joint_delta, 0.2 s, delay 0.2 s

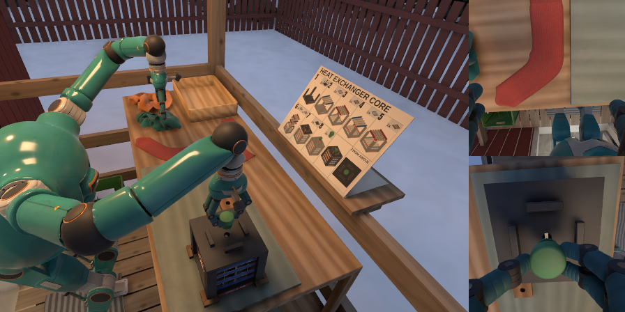R joints 137 79 -87 69 -73 109 14, 558 -378 229, 0 0 -100, -99 -11 0, 27, tips 0 -23 145, 12 21 147, -12 21 146. L joints 145 78 -83 103 -57 105 -30, 439 207 244, 0 0 -100, 0 -100 0, 126, tips 0 75 145, 12 -74 147, -12 -74 147. Torso joints 380. Camera 436 -808 770, 23 75 -61, 96 -26 4

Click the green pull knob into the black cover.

R493508500508499494499485t500524491i500481493m500483494
